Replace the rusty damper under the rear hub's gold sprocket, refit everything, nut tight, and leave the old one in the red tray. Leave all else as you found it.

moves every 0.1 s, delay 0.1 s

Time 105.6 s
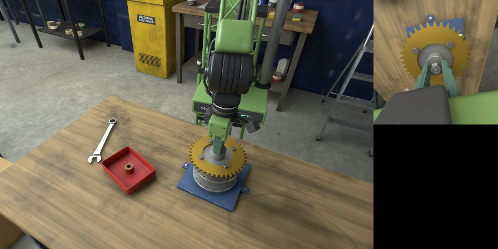C540 R525621366500600500520500598026e537470440

R500500500500460500500
R500500500500460499500
R500500500501460499500
R500500500500460500500
R500500500500460500500
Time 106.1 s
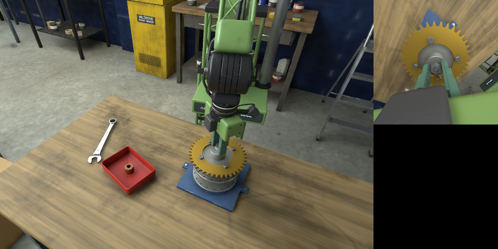C540 R525621366500600501453500588026e537470440

R500500501500460500500
R500500500500460500500
R500500500500460500500
R500500500500460500500
R500500500500460500500
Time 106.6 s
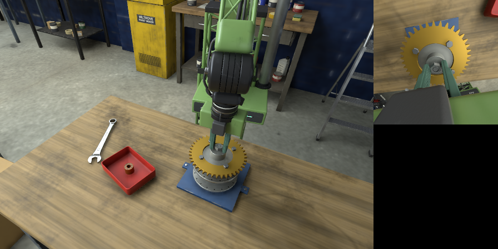C540 R525621366500600500405500530026e537470440

R500500500500460499500
R500500500501460499500
R500500500500460500500
R500500500500460500500
R500500500500460500500
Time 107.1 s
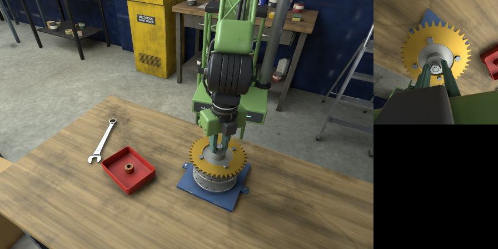C540 R525621366500600501411500454026e537470440

R500500499500460500500
R500500500500460500500
R500500500500460500500
R500500500500460500500
R500500500500460499500
